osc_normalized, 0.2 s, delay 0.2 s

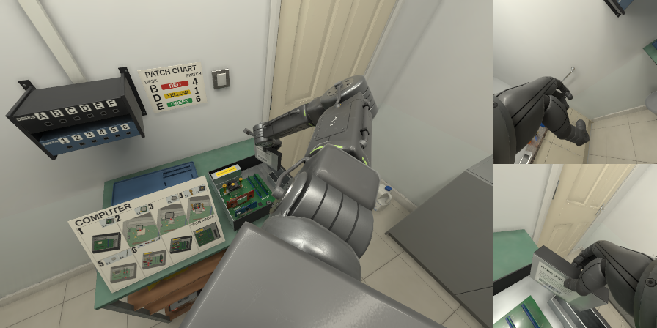R 325 -674 220, 17 -12 -98, -20 -98 8, 20, tips 12 23 104, 16 56 105, 3 55 105, -10 54 102, -24 53 92. L 531 300 377, 41 8 -91, -91 15 -40, 28, tips 13 -11 91, 13 -67 92, 5 -36 62, -8 -34 55, -18 -33 50. Base. Head -60 46. Camera 93 -70 774, 35 -61 -72, -87 -50 0

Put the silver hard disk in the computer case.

[0.000, 0.000, 0.000, 0.000, 0.000, 0.000, 0.87, 0.000, 0.000, 0.000, 0.000, 0.000, 0.000, 0.000, 0.000, 0.000, 0.000, 0.000, 0.000, 0.000, 0.000, 0.000, 0.000, 0.000, 0.000, 0.000, 0.000, 0.000, 0.29, 0.000, 0.000, 0.000, 0.000, 0.000, 0.000, 0.000, 0.000, 0.000, 0.000, 0.000, 0.000, 0.000, 0.000, 0.000, 0.019, 0.049, -0.050, 0.000, 0.000]
